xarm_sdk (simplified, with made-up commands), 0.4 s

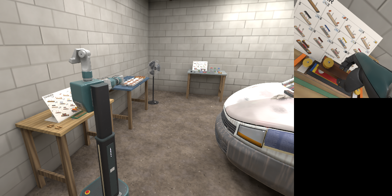R 566 -221 152, 2 8 -100, 95 30 4, 22, tips 15 27 124, 24 64 126, 6 64 125, -10 43 56, -22 42 51. Base. Camera -1041 672 768, 57 -75 -33, -79 -61 0
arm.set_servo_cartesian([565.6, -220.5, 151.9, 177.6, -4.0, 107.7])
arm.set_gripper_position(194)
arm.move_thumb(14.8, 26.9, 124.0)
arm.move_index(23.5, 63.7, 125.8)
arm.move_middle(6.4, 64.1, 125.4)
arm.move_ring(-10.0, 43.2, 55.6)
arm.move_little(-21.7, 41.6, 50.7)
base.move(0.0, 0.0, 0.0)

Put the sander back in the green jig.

arm.set_servo_cartesian([565.8, -218.7, 115.8, 177.4, -4.2, 107.8])
arm.set_gripper_position(62)
arm.move_thumb(18.5, 58.0, 111.9)
arm.move_index(21.1, 46.1, 119.5)
arm.move_middle(5.7, 49.1, 118.5)
arm.move_ring(-10.1, 43.5, 55.4)
arm.move_little(-21.0, 40.7, 51.6)
base.move(0.0, -0.1, 0.0)
